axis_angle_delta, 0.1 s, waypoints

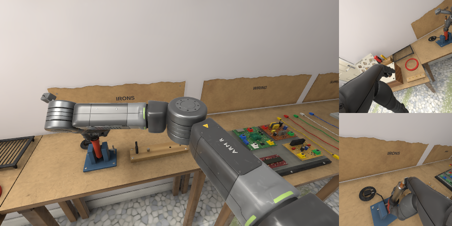R 644 -41 157, 33 18 -93, 46 -89 0, 23, tips 14 28 124, 23 65 125, 6 66 125, -10 41 57, -21 40 52. L 357 432 391, 0 0 -100, -100 0 0, 96, tips 15 12 123, 21 -106 124, 4 -106 125, -13 -107 122, -28 -104 102. Base. Head -31 28. Camera 121 -44 561, 71 -45 -54, -51 -86 5

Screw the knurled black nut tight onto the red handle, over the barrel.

right position: -0.1 0.0 0.1; rotation: 0.00 0.00 -1.00 20.3; gripper: 0.8; thumb: 0.2 1.7 -0.5; index: -0.1 -0.9 -0.3; middle: 0.0 -0.8 -0.3; ring: 0.0 0.0 -0.1; little: 0.0 0.1 -0.1
left position: -0.1 -0.1 0.1; rotation: 0.47 -0.87 -0.15 0.1
base: 0.0 0.0 0.0
head: 0.8 0.0
